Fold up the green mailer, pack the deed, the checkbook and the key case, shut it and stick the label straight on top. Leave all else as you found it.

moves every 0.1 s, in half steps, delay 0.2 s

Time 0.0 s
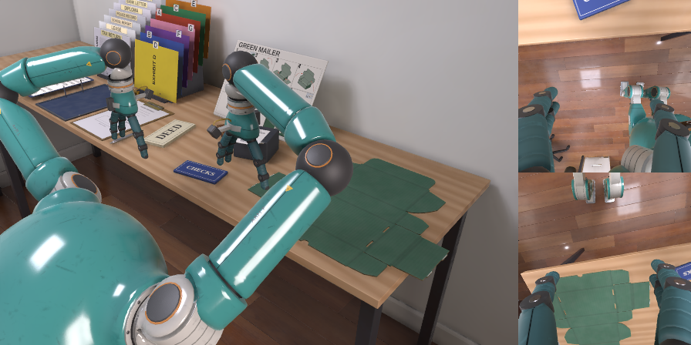C531 R487634471500600501436500577126t500425646i512574647m488574647e522598409 L412639515500600499564499423126t500575645i512426647m488426647e341601505

hold
B501498501
B505493505
B510485509
B515478513
B519472517
B522469520
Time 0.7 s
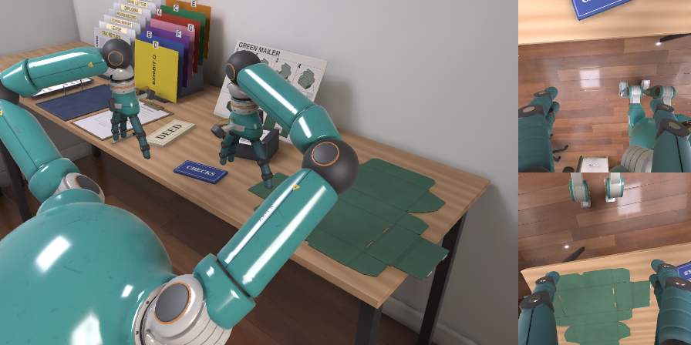C531 R490634472500600500435500576126t500425646i512574647m488574647e525598410 L414639514501600499565499424126t500575645i512426647m488426647e342601503

B523467520
B523467520
B521469519
B518474517
B515479514
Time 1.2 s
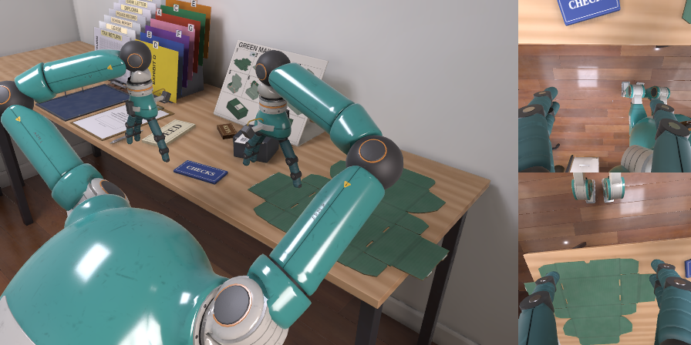C531 R505634472500600501430500571126t500425646i512574647m488574647e543598413 L426639509500600499571499429126t500575645i512426647m488426647e355601493

B511485510
B505492505
hold
hold
hold
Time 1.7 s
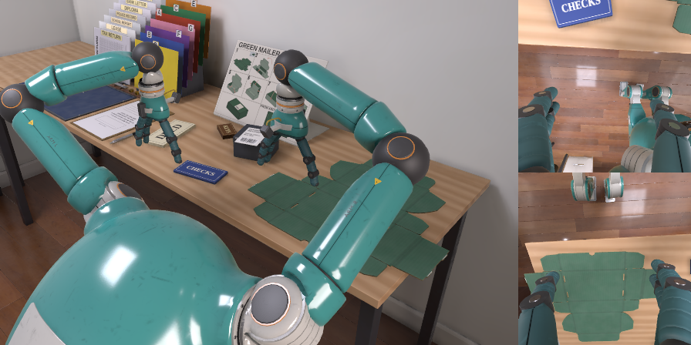C531 R512634473500600501427500568126t500425646i512574647m488574647e554598416 L432639507500600499573499432126t500575645i512426647m488426647e362601487

hold
hold
hold
hold
R500496500e503506506 L500496500
R500482498e504514516 L500484498e498500514
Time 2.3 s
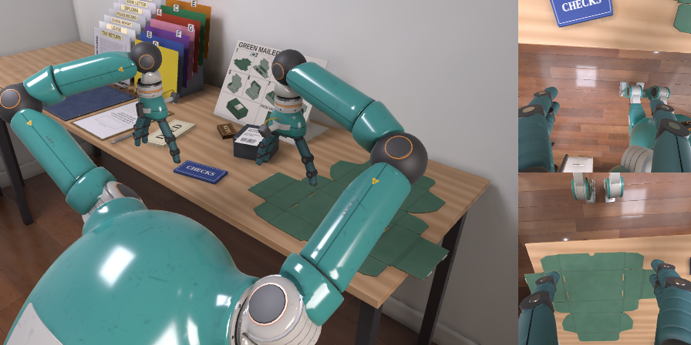C531 R511634473500600501427500568126t500425646i512574647m488574647e554598416 L431639507500600499573499432126t500575645i512426647m488426647e362601487

R498466498e503510522 L500468498e497494525
R498456500e497500521 L498456500e499484526
R498446500e492490519 L500446500502500500500e503476524
R500452500e492484513 L500452500e503474520
R502458500e493476507 L500456500500500500500e502472516
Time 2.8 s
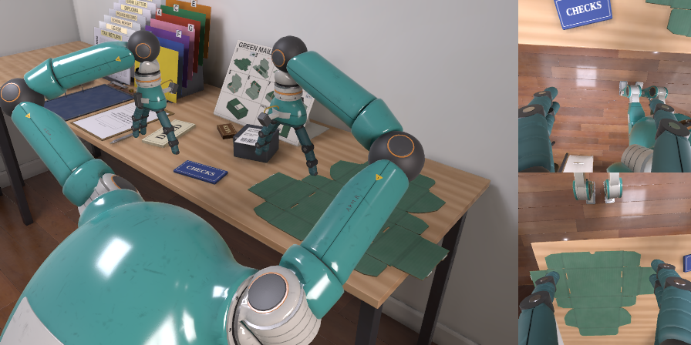C531 R511628473500600501427500568126t500425646i512574647m488574647e554600420 L431633507501600500573499432126t500575645i512426647m488426647e362599491

R500460500e494468501 L500460500e502472514
R500458500502500500500e494462497 L500458500e504472516
R500460500e495460495 L502460500e504472516
R502460500e495458495 L502460500e504474516
R500460502e494458497 L500460502e506476517
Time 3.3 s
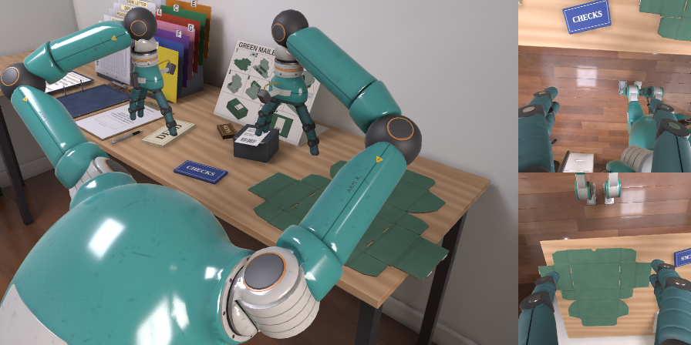C531 R511614473500600501427499568126t500425646i512574647m488574647e552592421 L431619507501600500573499432126t500575645i512426647m488426647e363592496

R500466502e494462497 L500464502e506478517
R500476502498500500500e499470496 L502476502498500500500e502478512
R502490502 Le501488510
hold
hold
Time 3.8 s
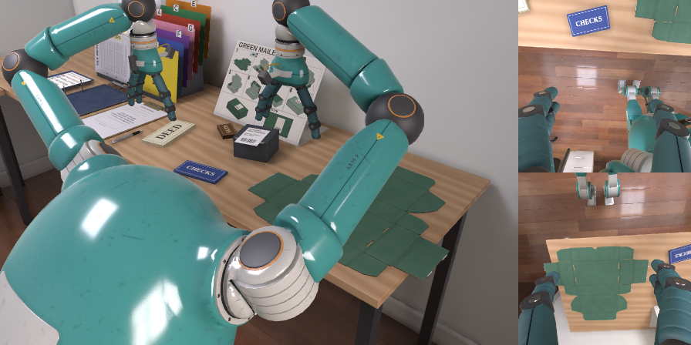C531 R511605473500600501427500568126t500425646i512574647m488574647e551582420 L431610507501600499573499432126t500575645i512426647m488426647e364585500

hold
hold
hold
R500500500
R503504504502502502500
R508508511506504503500
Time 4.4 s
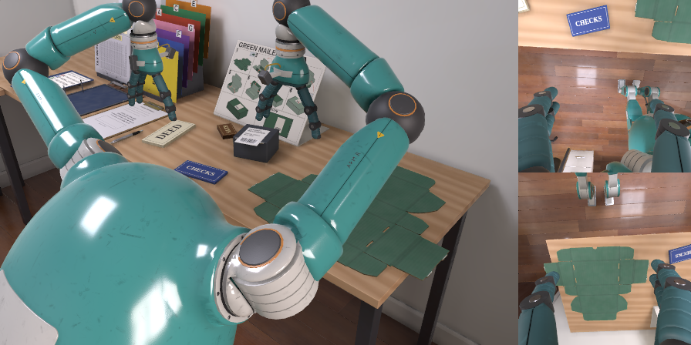C531 R511606473500600500427500569126t500425646i512574647m488574647e551582420 L431611507501600499573499432126t500575645i512426647m488426647e364585501

R513512518509506505500
R515516524513506506500
R520520530515508506500
R525524535519510508500
R532528540521512509500
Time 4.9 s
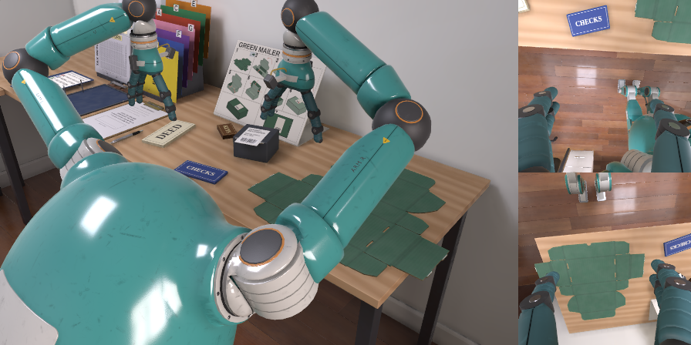C531 R514609478496600509430491571126t500425646i512574647m488574647e554584419 L431611507501600499573499432126t500575645i512426647m488426647e364585501

R538528545525514509500
R543530549529516508500e533532475
R549530550531516508500e536536469
R557532551533516508500e538538465
R565530550537514507500
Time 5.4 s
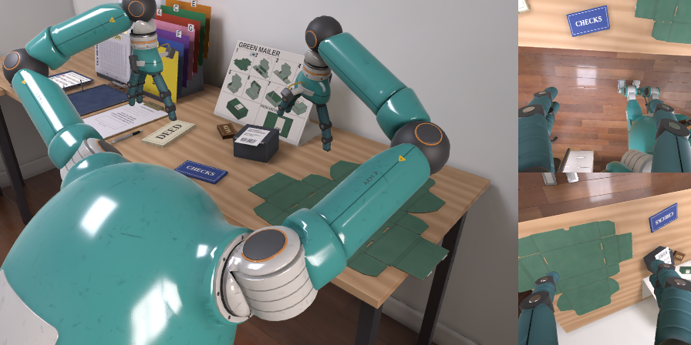C531 R524616490491595531441470575126t500425646i512574647m488574647e562592414 L431611507501600499573499432126t500575645i512426647m488426647e364585501

R571528547539514505500
R574528542541514503500
R578524538544514500500e535550447
R581522530544512498500e534548439
R581518517546508496500e531546433
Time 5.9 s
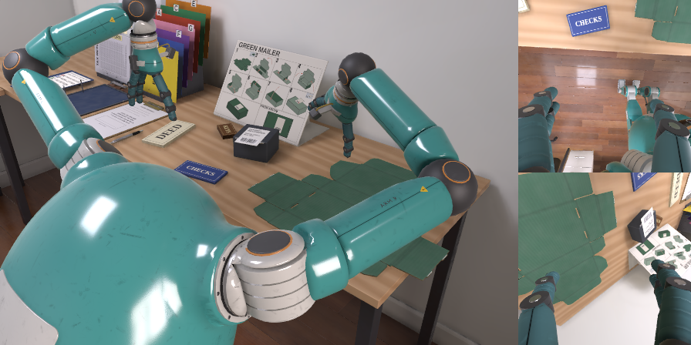C531 R542623504493578563453442566126t500425646i512574647m488574647e571605404 L431611507501600499573499432126t500575645i512426647m488426647e364585501

R575514506545506492500e527548430
R568512495545502488500e522544426
R556512484545498486500e518540425
R545510472544494484500e515536417
R531504462542488482500e511530416
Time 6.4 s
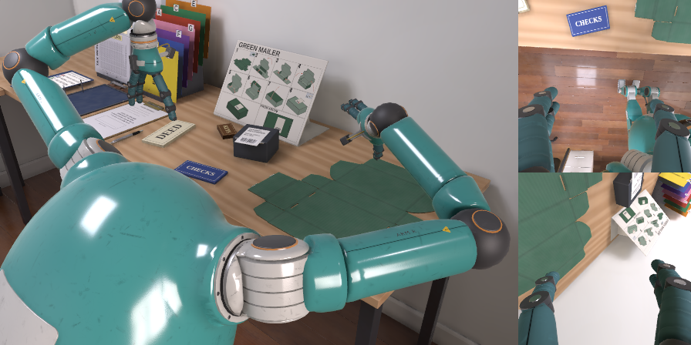C531 R562627507501546589451423541126t500425646i512574647m488574647e579617386 L431611507501600499573499432126t500575645i512426647m488426647e364585501

R514492458542484480500e506520423
R497476460541480478500e502512437
R478456469539476479500e500502456
R467444478536472481500e501492474
R457442484530468484500
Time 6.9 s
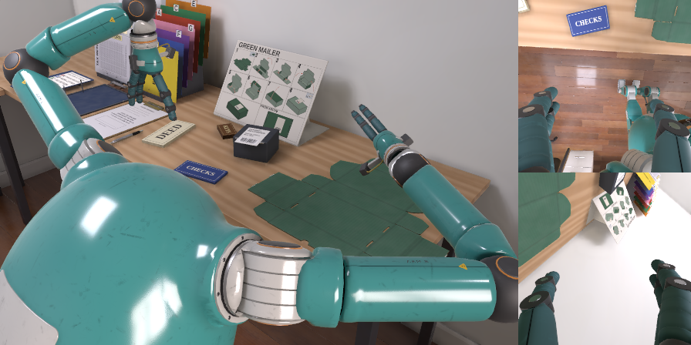C531 R566624497493510599434425503126t500425646i512574647m488574647e581624366 L431611507501600499573499432126t500575645i512426647m488426647e364585501

R452448486522468485500e500486500
R448462485514466484500e501486504
R445480481505464479500e501484504 Le500498498
R450500476497466478500e500482502
R456516476491468477500e500482502
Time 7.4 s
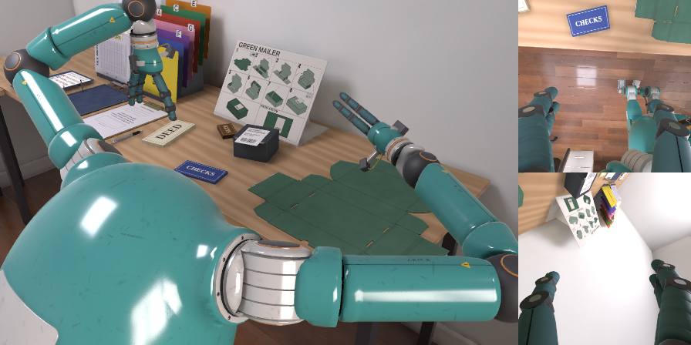C531 R553611492464492593428439467126t500425646i512574647m488574647e582620363 L431611507501600499573499432126t500575645i512426647m488426647e364586501

R466532474482472474500e500484500
R478542475476476473500e500486500
R491550475472480473500e500486500
R503560475470486472500e500486500
R515560474468492472500e500482500 Le500496498
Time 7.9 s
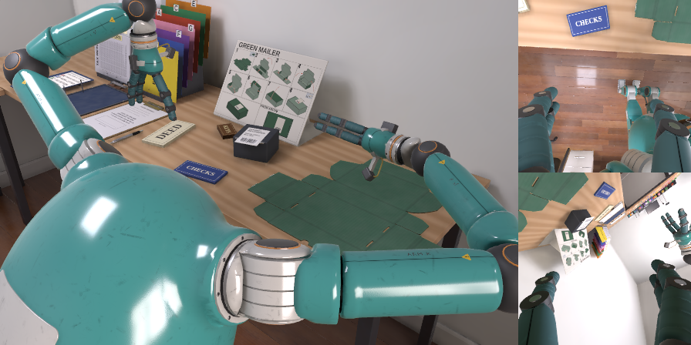C531 R544619485442516580426449456126t500425646i512574647m488574647e582616364 L431611507501600499573499432126t500575645i512426647m488426647e364585501

R527560474464498473500e498480502
R537556475464504473500e498482502
R545554476466508472500e500488500 Le502502502
R551548475468510474500e500492498
R553540477471514476500e500490498
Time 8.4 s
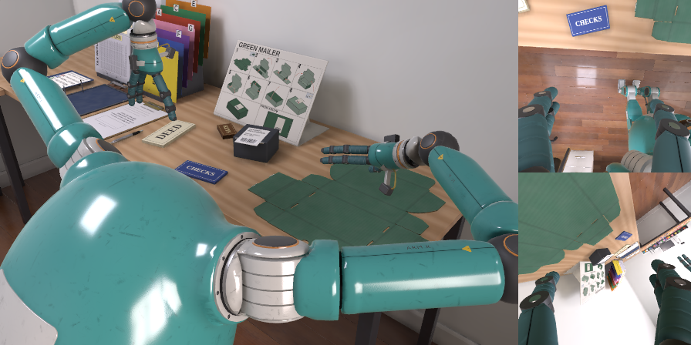C531 R549634478447550569416456467126t500425646i512574647m488574647e581612364 L431611507501600499573499432126t500575645i512426647m488426647e364584500

R554532479475516477500e498490498
R554528479477516477500e498488502
R552522479479516481500e500488502
R548518481481516482500e498494502
R544514484484516484500
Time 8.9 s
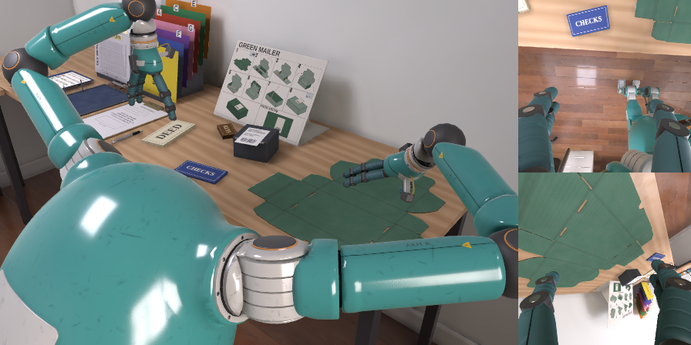C531 R565645471471577557405472490126t500425646i512574647m488574647e581609364 L431611507501600499573499432126t500575645i512426647m488426647e364585500

R537506487488514487500
R529506488491510491500
R521504489493508493500
R515502494495506495500
hold
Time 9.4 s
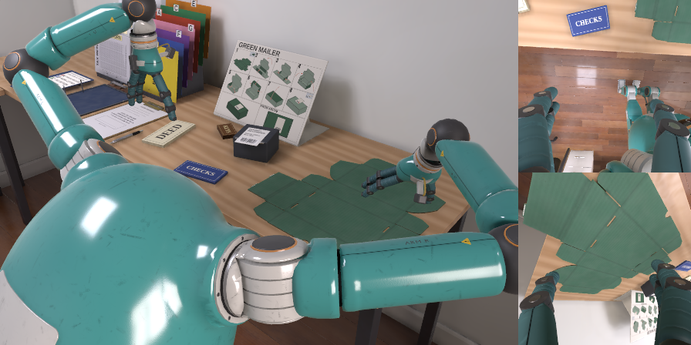C531 R576649467487586550402482504126t500425646i512574647m488574647e581608364 L431611507501600499573499432126t500575645i512426647m488426647e364585501

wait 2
Rt500499499i500502499m500502499
Rt500492496i500508496m500508496
Rt500482489i500518490m500518490
Rt500477483i500524485m500524485
Rt500480484i500521486m500521486
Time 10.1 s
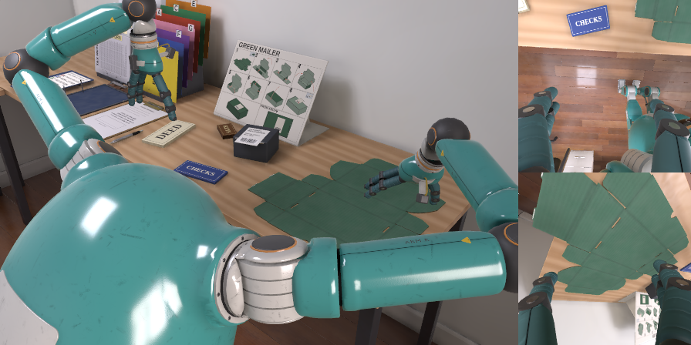C531 R577649466489587549401484507126t500420643i512578645m488578645e581607364 L431611507501600499573499432126t500575645i512426647m488426647e364585501

Rt500489489
Rt500495495
Ri500502498m500502498
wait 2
L502500502500496500500
L507504505500490498500
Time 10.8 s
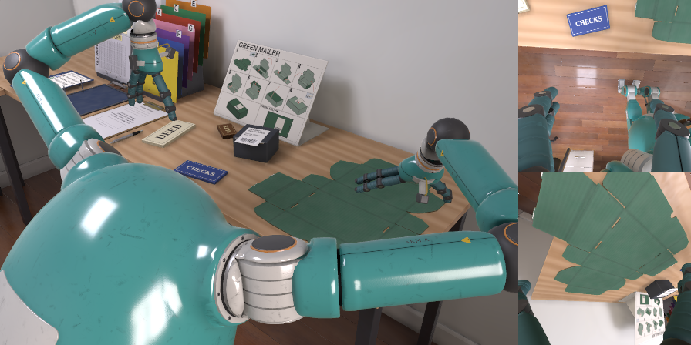C531 R577649466489587549401484507126t500398625i512602629m488602629e581607364 L431611507501600499573499432126t500575645i512426647m488426647e364585501

L513508510497484494500e501508508
L520510513497480492500e506512513
L527512519495472491500e509518519
L533516522492466489500e511520521
L539520523492460487500e513522522
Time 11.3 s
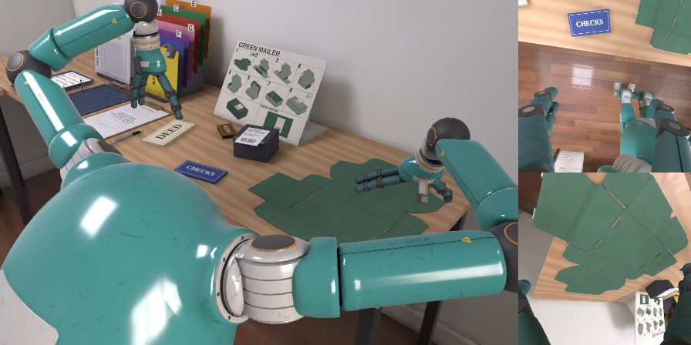C531 R577649466489587549401484507126t500398625i512603629m488603629e581607364 L434612509504600498580496440126t500575645i512426647m488426647e365587502

L546522526490454487500
L550524528488450487500
L556528529486446488500
L562530528484444488500e526526527
L568530527480440489500e530522526
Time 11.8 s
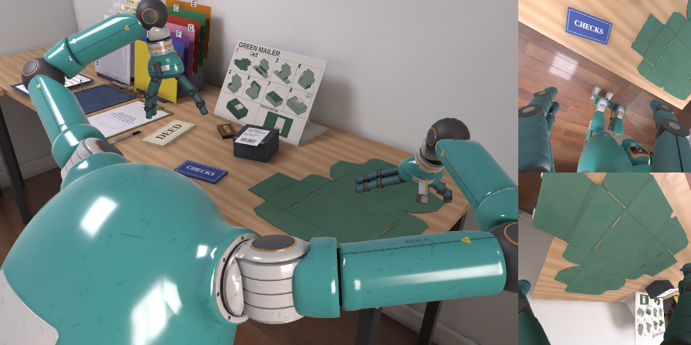C531 R577649466489587549401484507126t500398625i512603629m488603629e581607364 L444616515515599494594484471126t500575645i512426647m488426647e370594509

L574530526480438489500e536522527
L578534524479438491500e542524529
L582536521477438493500e546524528
L583536517475438493500e546524526
Re500506498 L582536513475438495500e550520524
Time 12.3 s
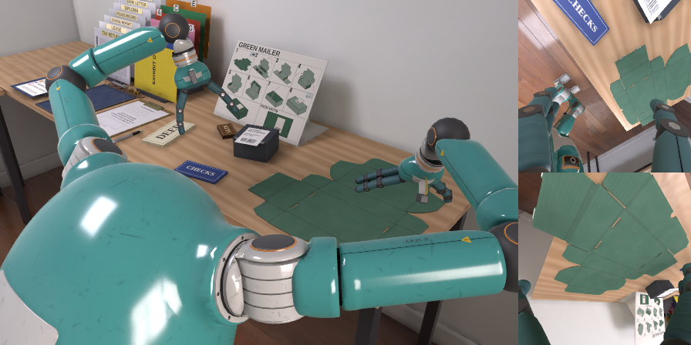C531 R577649466489587549401484507126t500398625i512603629m488603629e581607364 L464626522531595489591474533126t500575645i512426647m488426647e379601517

L584536509475438495500e551520521
L585536505477440497500e555514519
L583534501477444497500e551510515
L578532498477448497500e552510513
L574530496480452499500e552508509
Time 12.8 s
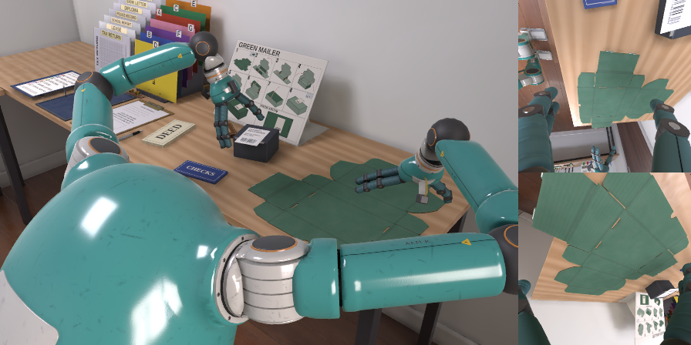C531 R577649466489587549401484507126t500398625i512603629m488603629e581608364 L487635526541591488557486581126t500575645i512426647m488426647e393606524

L570530495482454498500e550506509
L565526491482458498500e547502508
L559524490484462498500e543502504
L553522489486466500500e539502503
L545518490488472500500e534500501
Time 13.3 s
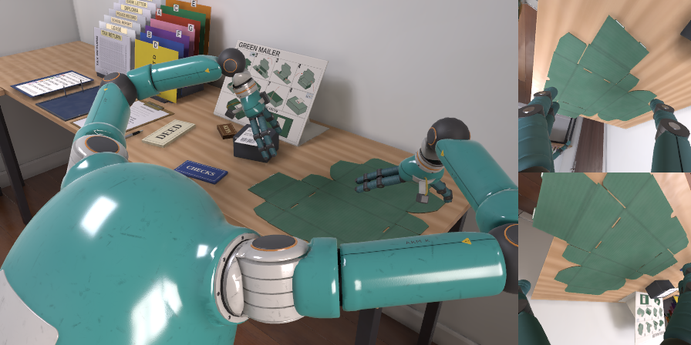C531 R577649466489587549401484507126t500398625i512603629m488603629e581608364 L507643525546588490517503599126t500575645i512426647m488426647e407608526

L537514491490476499500e528498500
L529512492494480499500e520498499
L523508493496486499500e516500500
L516508496496490499500e514502500
L508504497e508502501
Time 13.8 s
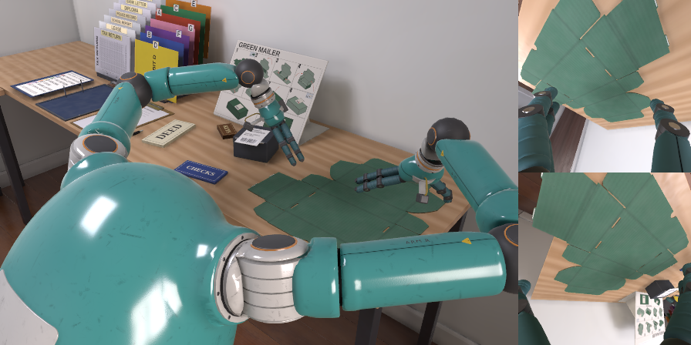C531 R577649466489587549401484507126t500398625i512603629m488603629e581607364 L518648522548587492493513599126t500575645i512426647m488426647e416608527

L502498500
hold
R500498500
hold
Lt500501500i500499500m500499500
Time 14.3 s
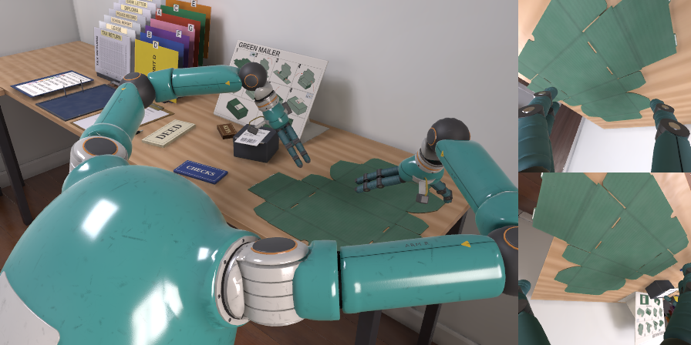C531 R577649466489587549401484507126t500398625i512603629m488603629e581608364 L521649522550587493487515598126t500575645i512426647m488426647e418608527

Lt500506497i500494497m500494497
Lt500515490i500484491m500484491
Lt500523483i500477485m500477485
Lt500521483i500478485m500478485
hold
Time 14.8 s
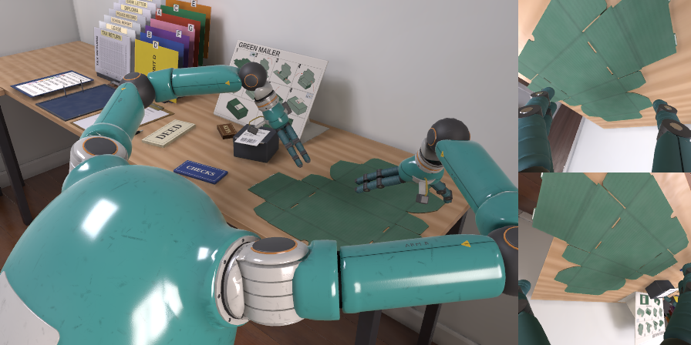C531 R577649466489587549401484507126t500398625i512603629m488603629e581609364 L521649522550587493487515598126t500581642i512420644m488420644e418608527

hold
hold
hold
R503534508504500499500t500506505i500493504m500493504 L503534508499500496500t500494506i500506504m500506504
R508568515508500501500t500512510i500486508m500486508 L506568517499500492500t500488510i500513508m500513508
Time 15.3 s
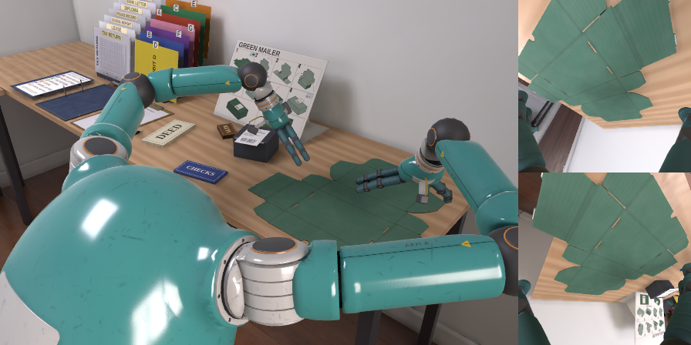C531 R577649466489587549401484507126t500398625i512603629m488603629e581609364 L521649522550587493487515598126t500602626i512398629m488398629e418608527

R515584522510500501500t500512510i500488508m500488508 L511584525499500492500t500488510i500513508m500513508
R522576527510500501500t500511509i500488508m500488508 L520576528499500492500t500487510i500511507m500511507
R528574531508500501500t500502501i500498501m500498501 L526574531499500492500t500495504i500507505m500507505
R530566530506500501500t500509505i500492504m500492504 L529566532499500494500t500495504i500505504m500505504
R521542519t500502502i500498501m500498501 L519542522t500496502i500503502m500503502
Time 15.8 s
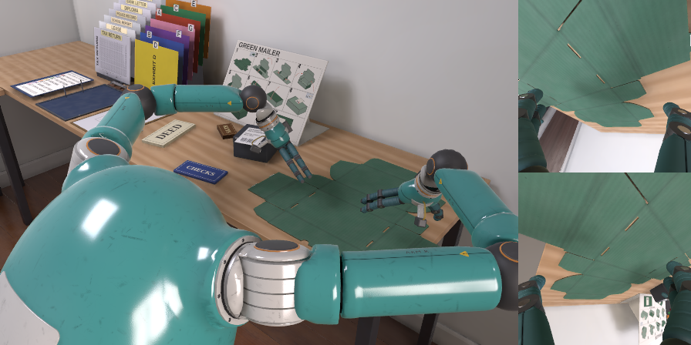C531 R581666472489583555402483505126t500411637i512587638m488587638e582616365 L524666527555583492488517598126t500588638i512413638m488413638e417617527

Rt500507504i500493504m500493504 Lt500490505i500507503m500507503
Rt500514507i500487506m500487506 Lt500499501i500501501m500501501
R500498500500500500500t500501501i500501500m500501500 L498498500t500502499
Rt500507503i500497502m500497502
Rt500496499i500503500m500503500
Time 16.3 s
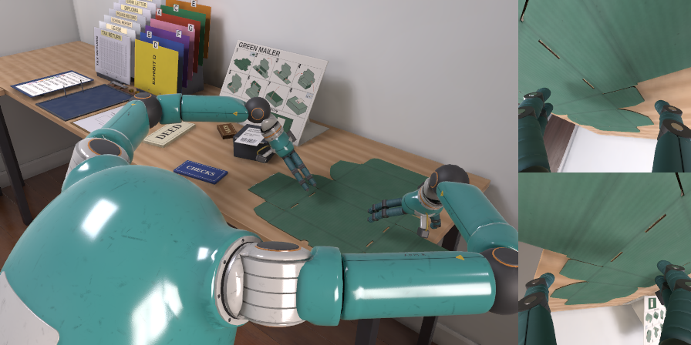C531 R584673475488582556402483505126t500423643i512577643m488577643e582622368 L527673531556582492488518598126t500582642i512418642m488418642e421622527

Rt500495498i500503499m500503499
Rt500493497
R498504500 L502506500
R498512500 L502518498
R498520500 L502530498
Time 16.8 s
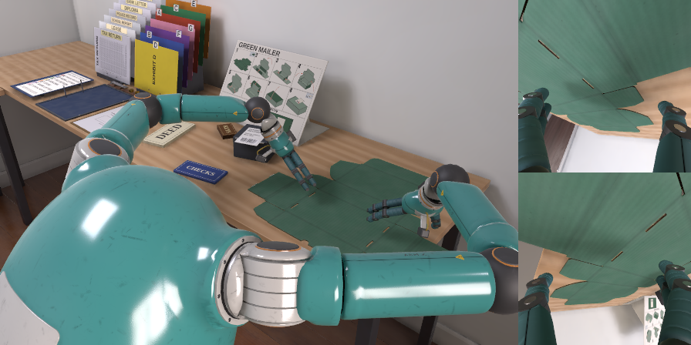C531 R584673475488582556402483505126t500417641i512582642m488582642e582622368 L527673531556582492488518598126t500584640i512417642m488417642e420622527

R498522500 L502532498
R498524500 L500524498
R498524502
R498516502
R498510500
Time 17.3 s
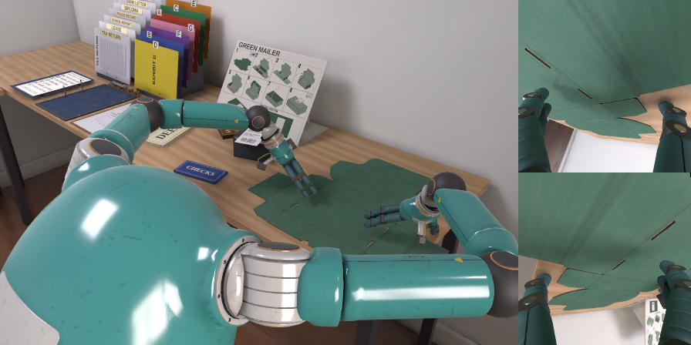C531 R584678475488582556402483505126t500416640i512583642m488583642e582624369 L528679530557582492488517598126t500585640i512417642m488417642e421625527

hold
Lt500499501
Rt500502501
R491506495 L499504490
R474506487t500503501 L496504468
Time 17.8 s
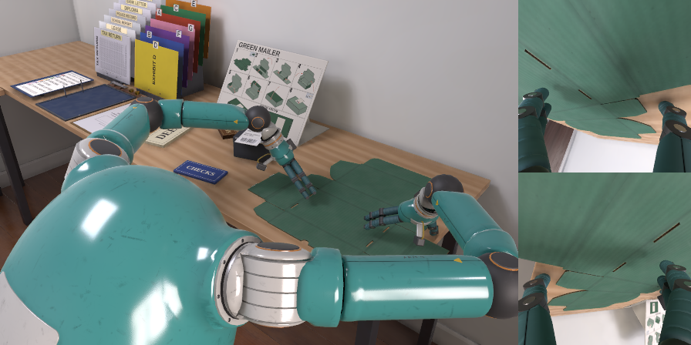C531 R584679476490582557401484505126t500415640i512583642m488583642e582624369 L528679530557582493489517598126t500585640i512417642m488417642e421625527

R458506471499494504500 L477502451498504498500t500498501e474492501
R447504453499486504500 L451502448498512498500e452486502
R444504443499480504500t500504502 L433502452498520500500t500497502
R446506443499478504500t500504502e498484454 L430502457496522503500t500497501
R450506446499478504500 L432502461496522501500
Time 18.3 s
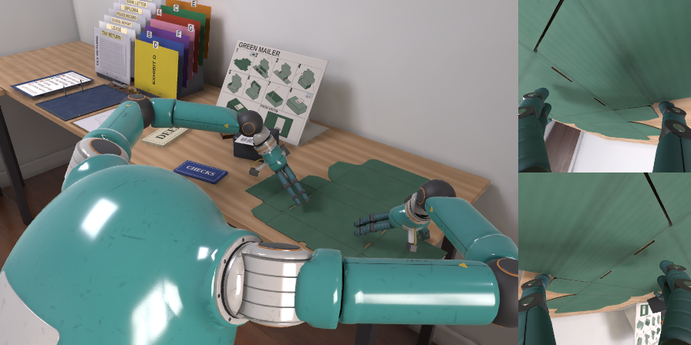C531 R575679469486582556401484498126t500415639i512583642m488583642e582623364 L521679521557582490494516598126t500585640i512417642m488417642e415623527

R450506446499478504500t500505502 L432502463498522500500t500497501
R450504444499478504500 L430502463498522502500t500497501
R450504446499478504500 L432502463496522503500
R452506446499478504500 L432502463496522501500
R452506446497478504500t500504503 L433502465496522501500
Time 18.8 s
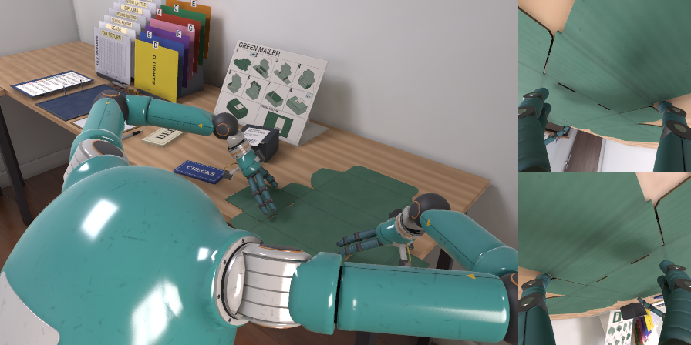C531 R563679456476582553403484480126t500416640i512583642m488583642e581619352 L504679512554582480512516598126t500584640i512417642m488417642e400620526

R457504453497484504500 L441502470498518502500
R465504468497492504500 L460502475
R477506481 L478502483
L491502493496500501500
Lt500498502
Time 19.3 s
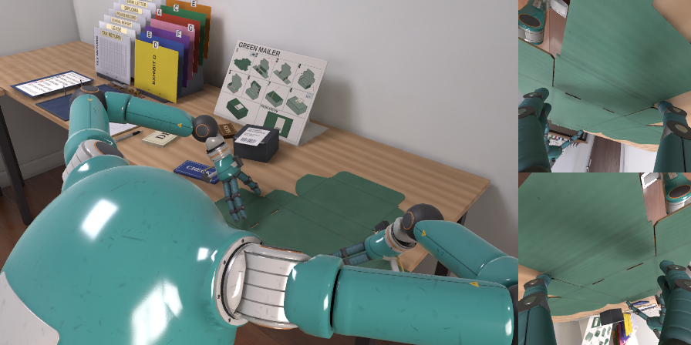C531 R552679444468582548407484466126t500416640i512583642m488583642e579616344 L489679503549582472527516595126t500583640i512417642m488417642e387615523

hold
hold
R504484497t500511506i500490505m500490505 L501482506t500499501
R516464498497500506500t500514506i500487505m500487505 L504462512500504502500
R555460501499506522500i500488504m500488504 L520460513510522501500e528492510
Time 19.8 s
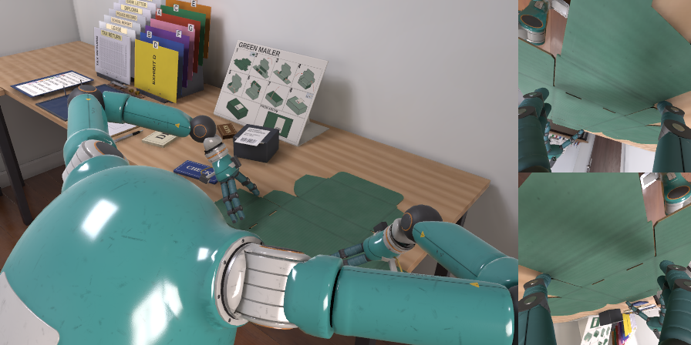C531 R551679443468582548407484466126t500416640i512583642m488583642e578615343 L488679502550582471527517595126t500583641i512417642m488417642e386615522

R593468500499512540500t500507501i500490502m500490502 L535472505520542501500t500501499
R613474501500514548500i500487500m500487500 L541482490527554502500
R611474499503514550500t500502499i500488500m500488500 L535486477529556502500
R607474500503514550500t500507500i500489500m500489500 L524492469527554502500
R603476502502514548500t500509500i500488500m500488500 L517496463527550502500
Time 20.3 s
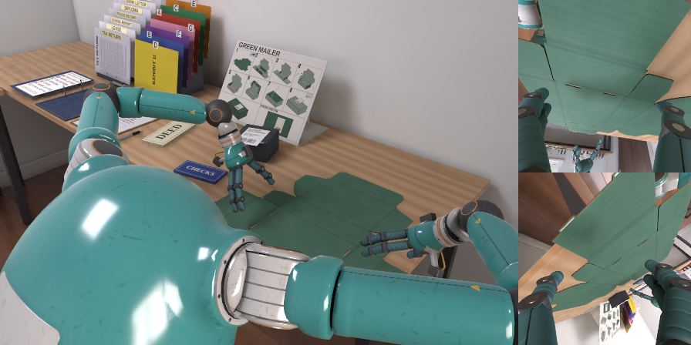C531 R571670443449570550414457473114t500431646i512562647m488562647e578616343 L494671502539587470556504583126t500583641i512417642m488417642e395615525

R592482512500514542500t500510500i500488500m500488500 L513498462525546503500
R580486524499512538500t500509500i500489500m500489500 L509500464522544501500
R560492540501512538500t500508500i500488500m500488500 L508500467520544501500
R528506571502514542500t500508500i500488500m500488500 L509500462522546501500e554492499
R504516590500514544500t500509500i500489500m500489500 L511500458524548501500
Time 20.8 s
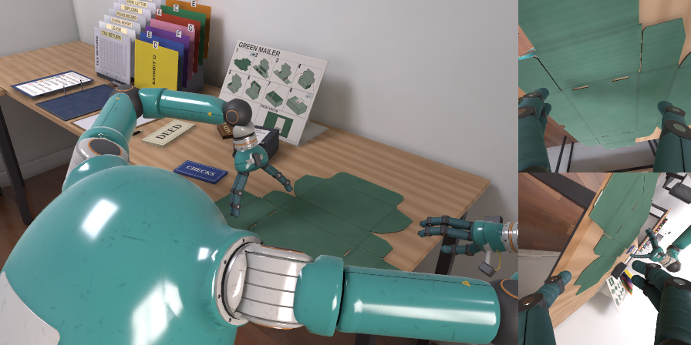C531 R595663447432544558436426480084t500444646i512545647m488545647e581628359 L498670493525594476586490549126t500584640i512417642m488417642e410617527

R494516575499510534500t500510500i500495500m500495500 L508500469520538501500
R493512553499508524500t500510500i500496500m500496500 L505502477512526502500
R494506543500508518500t500510500 L504498481510522501500
R496510543500506518500t500510500e472516574 L504500481510522501500
R493508539498506518500t500504499i500495499m500495499e464512594 L505500479512524500500
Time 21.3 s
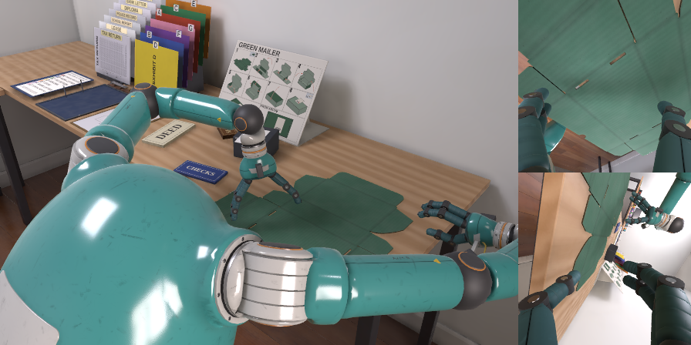C531 R595665465427521565461409485059t500458646i512534647m488534647e577638385 L499671485517598486598485515126t500584640i512417642m488417642e422615527

R493504523t500503500i500499500m500499500e474506562 L506500469518536502500
Rt500507498i500496499m500496499e491498523 L508498457524548501500
R502502498t500502500i500502500m500502500 L511500450527554502500
L511500450529554502500
L510502452529554502500
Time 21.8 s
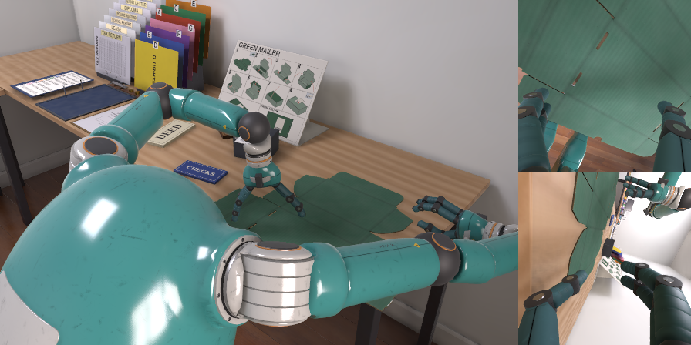C531 R594666471427514567469406486047t500466646i512530646m488530646e571640401 L500671478513599496598486484126t500584640i512417642m488417642e433615525

L507502451527554502500
L507502449527552502500e568482469
L509510448522546501500e568488463
Re503502494 L507538449512528500500e558514468
R500500500 L506560457504510499500
